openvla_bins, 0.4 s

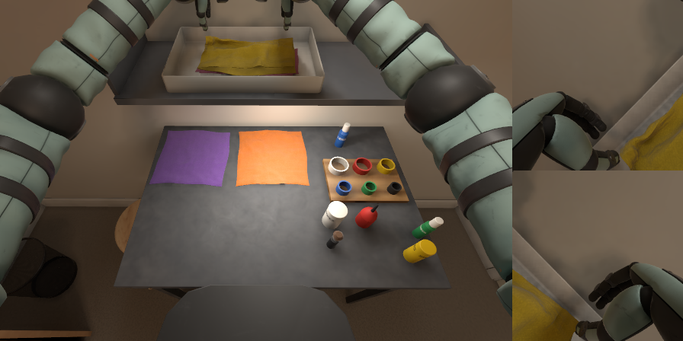R 71 -359 554, 0 30 95, 0 -95 30, 27, tips 13 19 104, 18 59 105, 3 59 105. L -120 -358 556, 0 30 95, -1 95 -30, 26, tips 13 -20 104, 18 -58 105, 3 -58 105. Base. Head 0 52. Camera 690, 0 -57 -82

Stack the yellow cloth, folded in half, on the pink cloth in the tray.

129 148 100 122 128 128 86 128 128 128 128 128 128 128 128 128 126 147 99 123 127 127 82 128 128 128 128 128 128 128 128 128 128 128 128 128 128
